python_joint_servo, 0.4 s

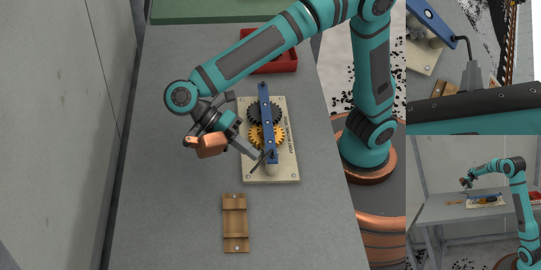R joints -34 13 95 51 109 -29, 469 473 125, -83 33 -46, -40 24 89, 0. Camera 469 1198 971, 11 -67 -73, -99 -13 -4
arm.servo_j([-0.594, 0.225, 1.663, 0.889, 1.908, -0.513])
arm.gripper.move(0.000)

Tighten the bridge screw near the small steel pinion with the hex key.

arm.servo_j([-0.586, 0.188, 1.704, 0.895, 1.820, -0.458])
arm.gripper.move(0.016)
